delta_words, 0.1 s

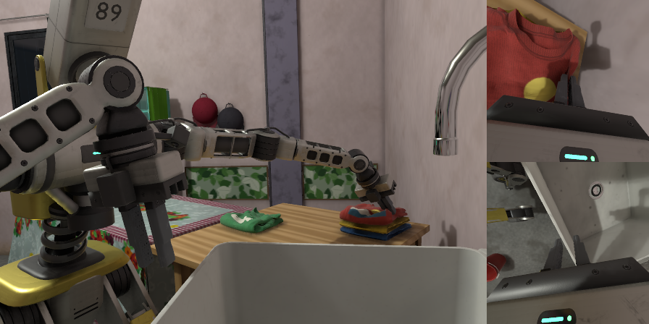R -116 167 466, 17 99 3, 91 -14 -39, 22. L 450 325 1219, 56 81 19, 70 -33 -63, 4. Base. Camera 400, -1 12 99, 100 5 0

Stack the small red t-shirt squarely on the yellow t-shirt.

R right 0 L right 3 near 3 tipaway 0 open 12 B500500500
